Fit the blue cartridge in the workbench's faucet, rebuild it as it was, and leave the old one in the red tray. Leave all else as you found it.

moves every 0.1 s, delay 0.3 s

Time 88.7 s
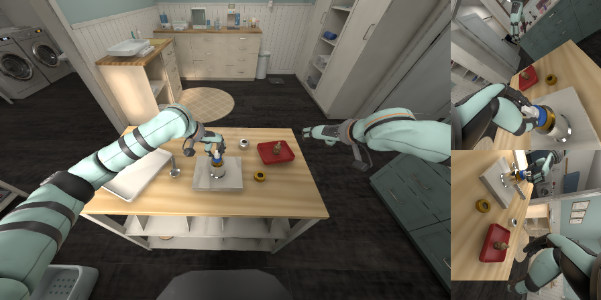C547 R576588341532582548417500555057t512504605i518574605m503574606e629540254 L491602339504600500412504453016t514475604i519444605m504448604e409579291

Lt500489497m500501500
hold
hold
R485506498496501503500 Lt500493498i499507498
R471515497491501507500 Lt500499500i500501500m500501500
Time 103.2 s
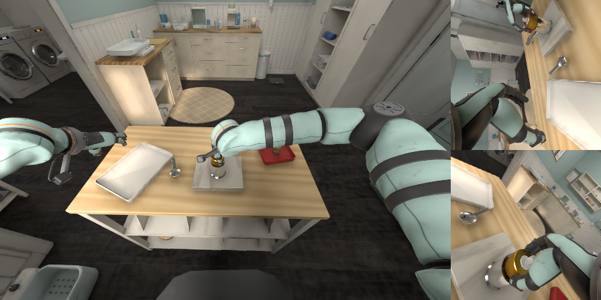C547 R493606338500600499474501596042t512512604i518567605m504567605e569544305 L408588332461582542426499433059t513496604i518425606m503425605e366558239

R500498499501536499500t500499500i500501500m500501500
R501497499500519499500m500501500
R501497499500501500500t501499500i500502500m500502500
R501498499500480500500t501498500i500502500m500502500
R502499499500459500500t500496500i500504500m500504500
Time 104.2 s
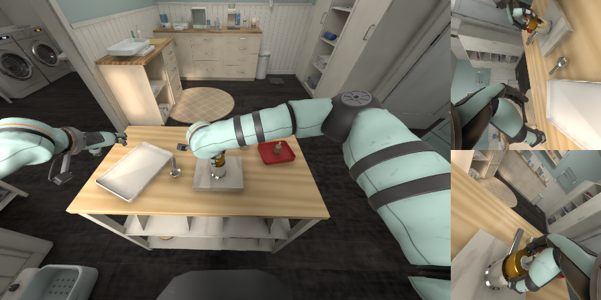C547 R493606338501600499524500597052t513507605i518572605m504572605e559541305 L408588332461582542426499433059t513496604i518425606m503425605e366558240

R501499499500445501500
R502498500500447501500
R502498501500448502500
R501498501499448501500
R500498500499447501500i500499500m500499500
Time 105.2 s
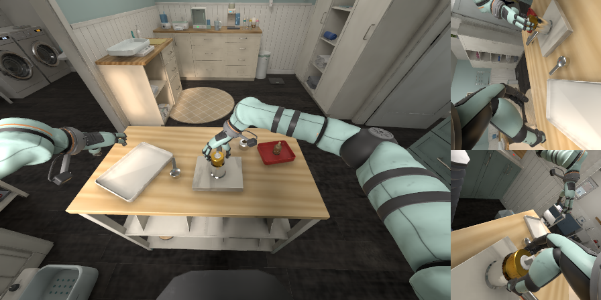C547 R493606338500600501403501476053t513506605i518571605m504571605e573559303 L408588332461582542426499433059t513496604i518425606m503425605e366558239

Rt500499500i500499500m499500500
R501499498500499500500t500504500i500496500m500499500
R501499498t500509499i500493499m500497499
Rt500513498i500492499m501495499
hold
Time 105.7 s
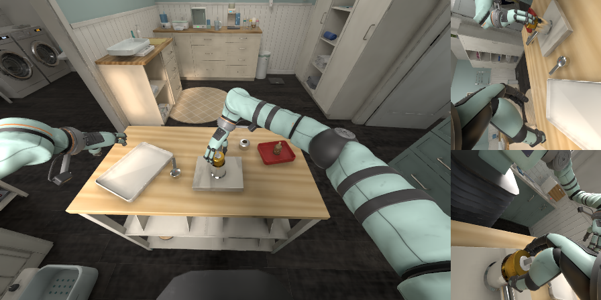C547 R493606338500600500427500431045t513510605i518569605m503567605e559560305 L408588332461582542426499433059t513496604i518425606m503425605e366558239

Rt500513498i500492499m501494499
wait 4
R502498498
hold
hold
R502498498500523500500
R502499498500547499500e546498496
R503498499500554500500
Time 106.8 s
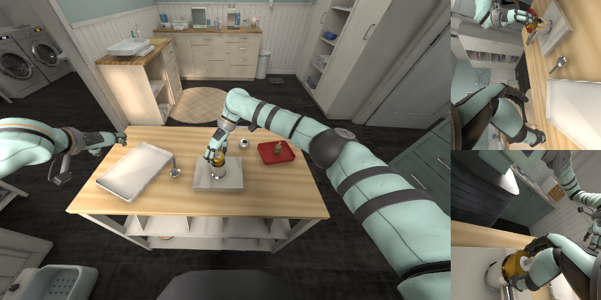C547 R493606338500600500427500431042t513512604i518566605m504566605e559560305 L408588332461582542426499433059t513496604i518425606m503425605e366558239

R502499499501554501500
R502499499501554501500
R502498499500552501500t503512499
R502499498499550501500
R502499498500550501500
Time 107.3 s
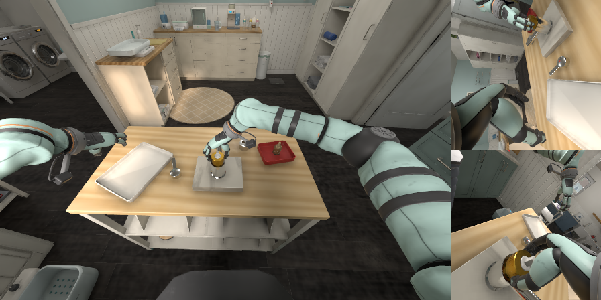C547 R493607338501600500400501501042t511512604i519567605m504566605e578557303 L408588332461582542426499433059t513496604i518425606m503425605e366558240

R501499498501552500500
R501498498501554500500i498490499
R501498498500555500500
R501499499500555499500e451483505
R501499499501555499500
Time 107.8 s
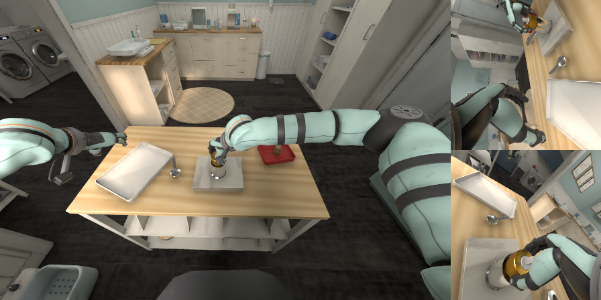C547 R493607338500600499437501578041t512513605i519567605m504567605e577545303 L408588332461582542426499433059t513496604i518425606m503425605e366558239

R501498498501554499500t501510499i499491500m500494499
R501498498500546499500t500505500i500496500m500498500
R501498498500535499500t499500500i500501500m500501500
R501498498500519499500t500499500m500502500
R501498498500501499500t500499500i500502500m500502500
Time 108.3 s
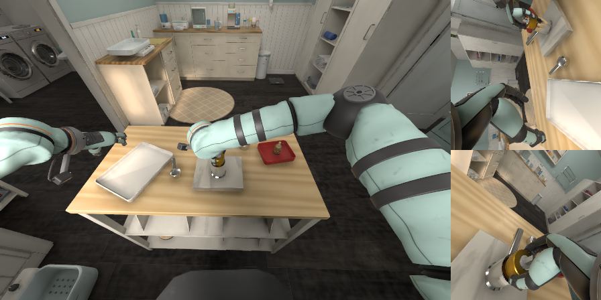C547 R493606338499600500545500590042t514512605i518567605m504566605e553536305 L408588332461582542426499433059t513496604i518425606m503425605e366557239

R502498499500479499500t500498500i500502500m500502500
R502499499500459500500t500496500i500504500m500504500
R501499499500449501500t500495500i500504500m500504500
R501498499500446501500i500502500
R501498499501445501500m500502500
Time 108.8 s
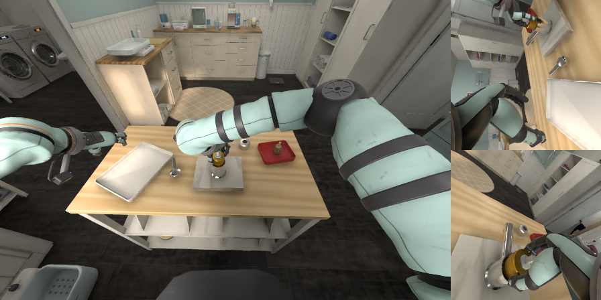C547 R493606338501600500560500580046t513510605i518570605m504569605e547534304 L408588332461582542426499433059t513496604i518425606m503425605e366557239

R501499499501445501500t499499500
R502499499500445501500e537513493
R502499500499445501500
R501498500500447501500
R501498501500449501500
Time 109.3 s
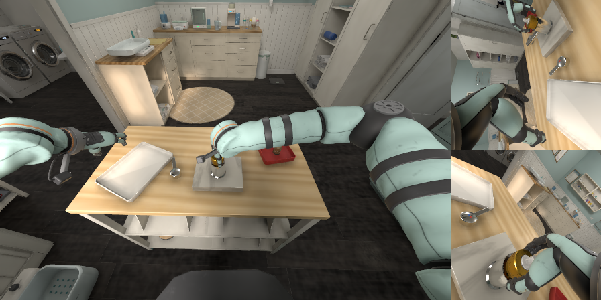C547 R492606337501600500463500593055t513506605i518573605m504573605e573545304 L408588332461582542426499433059t513496604i518425606m503425605e366557239

R501498501500450501500
R501498500499448502500
R500498499499446502500t500504500i500495500m500495500
R500498499499445501500t500509500
R500498499499453500500t500509500i500495500m500495500
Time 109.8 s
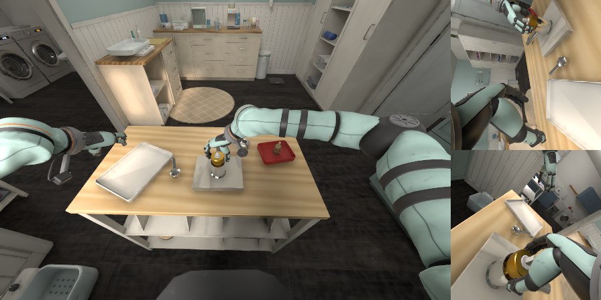C547 R493606338502600501402502519055t512505605i518573605m504573605e580552302 L408588332461582542426499433059t513496604i518425606m503425605e366557239

R499497498500468500500t500503500i500501500m500499500
R500498498500496500500t500499500i500499500e491506499
R501498498500528499500t500504499i499496499m500498499e525509496
R502499498500548499500t500510498i499493499m500497499
R503499498500555500500t501513498i500492499m500496499
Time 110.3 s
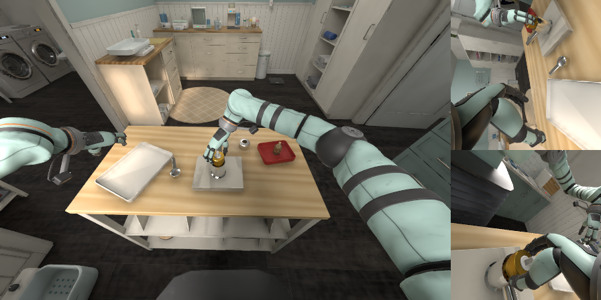C547 R493606338499600500421500439044t513512605i518569605m503569605e562559305 L408588332461582542426499433059t513496604i518425606m503425605e366557239

R502498499500555501500t501511499
R501498499500553501500t502511498i499490499m500494499
R501498498500552501500
R501498498500552501500
R501498499500553501500t502510499
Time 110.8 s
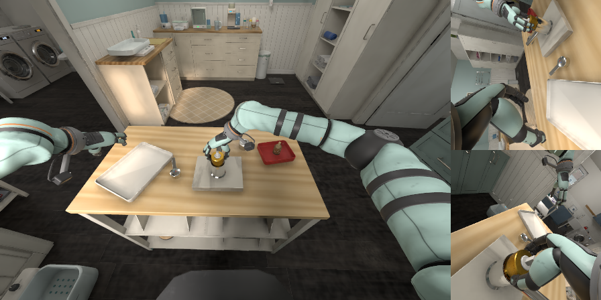C547 R493606338501600500400501501042t512514604i518568605m503568605e579558302 L408587332461582542426499433059t513496604i518425606m503425605e365557239

R501498499501554500500
R501498499501555500500
R501498499501555500500
R501498499500555499500e448480504
R501498499500555499500e443471499
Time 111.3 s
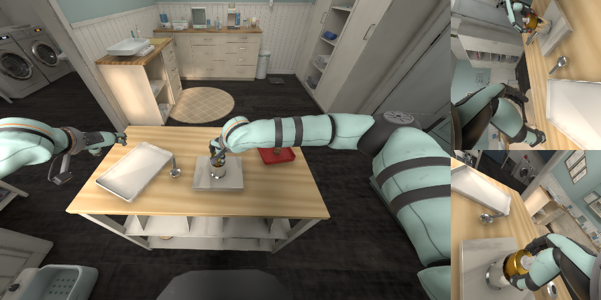C547 R493606338500600499456501590042t513513604i518568605m503567605e576548303 L408588332461582542426499433059t513496604i518425606m503425605e366557239

R502498499501551499500t500507499i500494500m500497500
R502497499501541498500t500501500i500499500m500499500
R501497498500526499500t499500500i500501500m500501500
R501498499501508500500t500499500i499502500m500502500
R502498499501488499500t500498500i499502500m500503500
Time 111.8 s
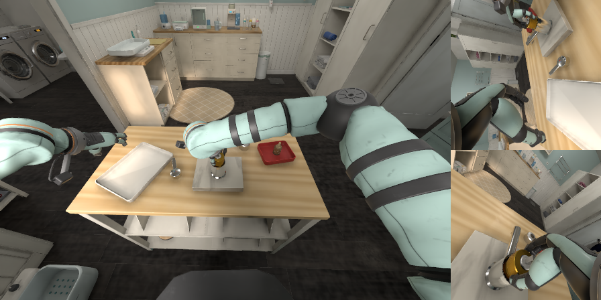C547 R493607338499600500553501585042t514513604i518567605m503567605e551537305 L408588332461582542426499433059t513496604i518425606m503425605e366558240

R502498498500466500500t500498500i500503500m500503500
R502499499500452500500t500494500i500505500m500504500
R502499500500447500500i500502500
R501498500500445501500t500496500i500501500
R501498499500445501500
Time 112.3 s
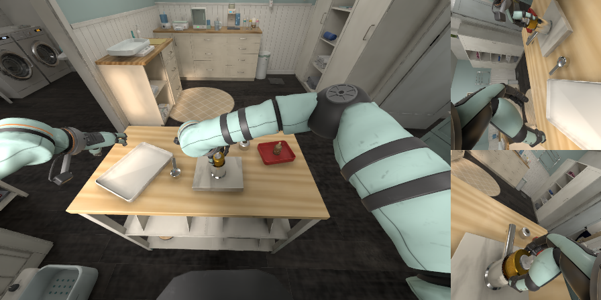C547 R493607338501600500558500581047t513510604i518570605m503569605e551537305 L408588332461582542426499433059t513496604i518425606m503425605e366558240

R501499499500445501500
R501499499500445501500
R502498499500445501500
R502498500500446502500
R501498502500448502500
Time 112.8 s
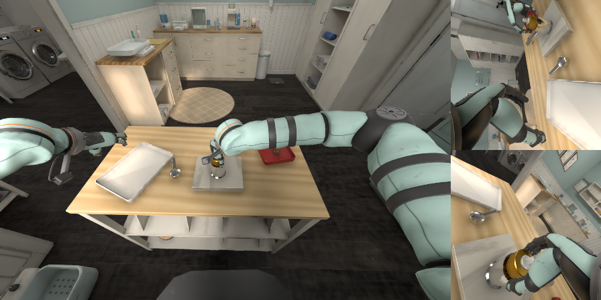C547 R492607338501600499452501588055t513505605i518573605m503573605e576548304 L408588332461582542426499433059t513496604i518425606m503425605e366558239

R501498501500447502500
R500498499499446502500t500504500i500496500m500496500
R500498499499446501500t500505500i500495500m500495500
R500498499500450501500t499505500i500495500
R500498498500463501500t499505500i500495500m500495500
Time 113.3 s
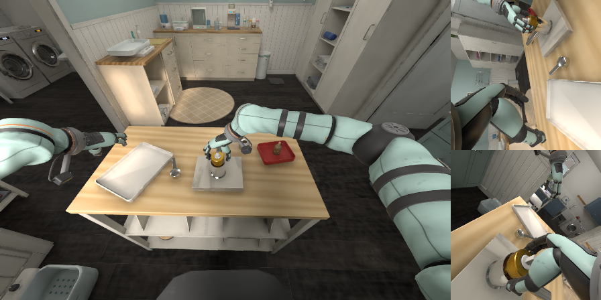C547 R493607338502600500401502515055t513505605i518573605m503573605e579556303 L408588332461582542426499433059t513496604i518425606m503425605e366558240

R500498498500478500500t500504500i500495500m501500500
R501498499500491499500t500499500i500499500m501500500
Rt500505500i500498500m500499500
Rt500510499i500494500m500497500
Rt500513498i499492499m500496499
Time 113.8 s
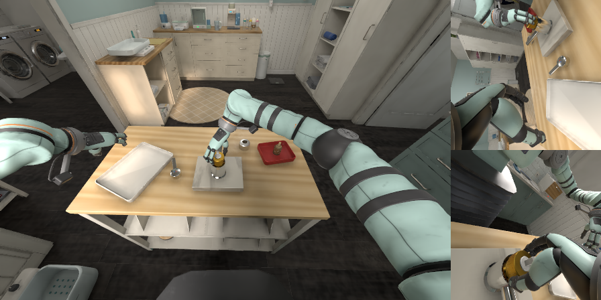C547 R493607338499600500424499435044t513510605i518568605m503567605e560560305 L408588332461582542426499433059t513496604i518425606m503425605e366558239

Rt501511498i499492499
Rt501512498i499490498m500494499
Ri500490499
hold
R501498499501507500500
R501499499501527500500
R502499499500546500500e545497496
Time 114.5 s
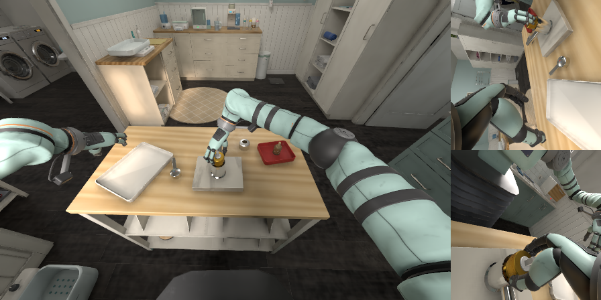C547 R493607338500600499427499431042t513512604i518566605m503566605e559560305 L408588332461582542426499433059t513496604i518425606m503425605e366558239

R503498499500554500500
R502499499500554500500
R502499499500552501500
R502499498500550501500
R502499498500549500500
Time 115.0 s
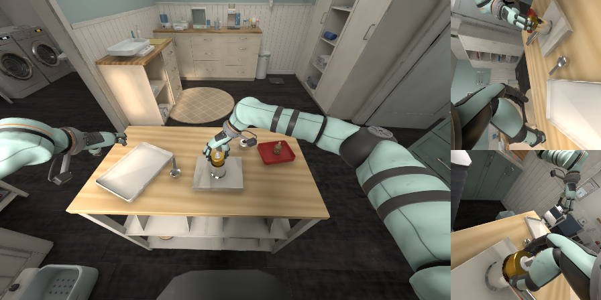C547 R493607338501600500400501495041t513512604i519566606m503566605e575558303 L408588332461582542426499433059t513496604i518425606m503425605e366558240

R502499498500550500500
R502499498501552500500
R502499499501554500500
R502499499500555500500
R502499498500555499500
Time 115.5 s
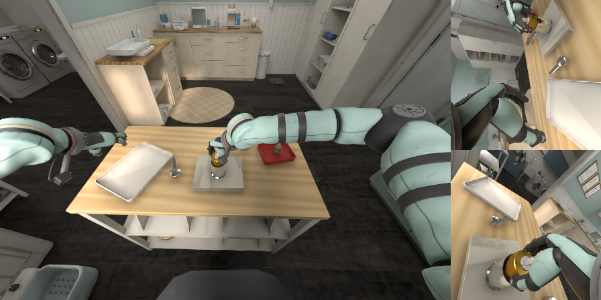C547 R493607338500600499439501579041t512513604i519567606m503567605e579545303 L408588332461582542426499433059t513496604i518425606m503425605e366558239

R501499498500555498500
R501499498500554498500t501510499i498491499m500496499
R502498498501546498500t500504500i499496500m500498500
R502498498501534499500t499500500i500501500m500501500
R501498498t500499500m500502500
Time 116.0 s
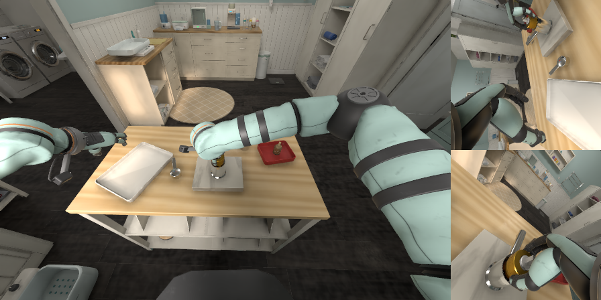C547 R493607338499600499537501593041t513513604i519567606m503566605e558538305 L408588332461582542426499433059t513496604i518425606m503425605e366557239

R501498499500499499500t500499500i501502500m500502500
R502498499500477499500t501498500i500502500m500502500
R502499499500457500500t500495500i500504500m500504500
R501499499500448501500t500495500i499504500m500505500
R501499499500446501500
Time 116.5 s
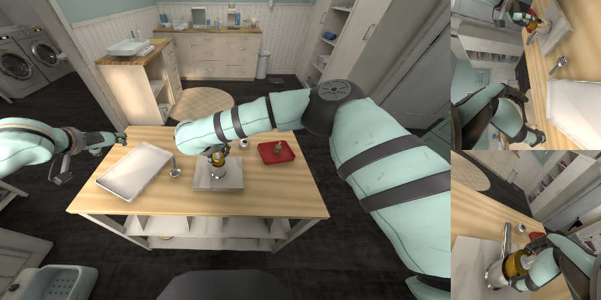C547 R493607338501600500565499576046t513511604i519569606m503568605e544534303 L408588332461582542426499433059t513496604i518425606m503425605e366558240

R502499499500445500500i499501500e549519498
R502498499500445500500
R501498499500446501500
R501498500500447501500
R502499500500448501500
